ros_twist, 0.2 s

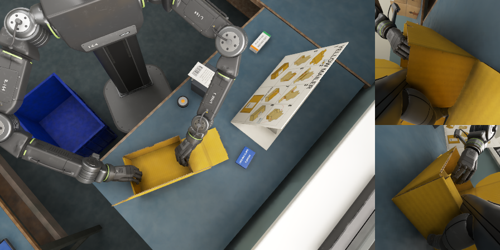R 561 -143 23, 35 2 -94, 11 99 6, 13, tips 12 31 104, 18 57 104, 4 58 104, -11 58 102, -23 57 92. L 585 80 20, 57 -6 -82, 5 100 -3, 0, tips 14 -34 104, 19 -43 106, 7 -43 104, -11 -43 102, -23 -42 91. Base. Camera 704 27 1045, -24 11 -96, 41 91 1

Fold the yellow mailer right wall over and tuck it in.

right_twist: {linear: {x: -0.002, y: -0.001, z: -0.011}, angular: {x: 0.09, y: 0.00, z: 0.02}}
right_gripper: {position: 0.000}
right_thumb: {thumb_x: 0.000, thumb_y: 0.000, thumb_z: 0.000}
right_index: {index_x: 0.000, index_y: 0.000, index_z: 0.000}
right_middle: {middle_x: 0.000, middle_y: 0.000, middle_z: 0.000}
right_ring: {ring_x: 0.000, ring_y: 0.000, ring_z: 0.000}
right_little: {little_x: 0.000, little_y: 0.000, little_z: 0.000}
left_twist: {linear: {x: 0.003, y: 0.001, z: 0.001}, angular: {x: 0.00, y: 0.00, z: 0.00}}
left_gripper: {position: 0.000}
left_thumb: {thumb_x: 0.000, thumb_y: 0.000, thumb_z: 0.000}
left_index: {index_x: 0.000, index_y: 0.000, index_z: 0.000}
left_middle: {middle_x: 0.005, middle_y: 0.006, middle_z: -0.011}
left_ring: {ring_x: 0.000, ring_y: 0.000, ring_z: 0.000}
left_little: {little_x: 0.000, little_y: 0.000, little_z: 0.000}
cmd_vel: {linear: {x: 0.000, y: 0.000}, angular: {z: 0.00}}
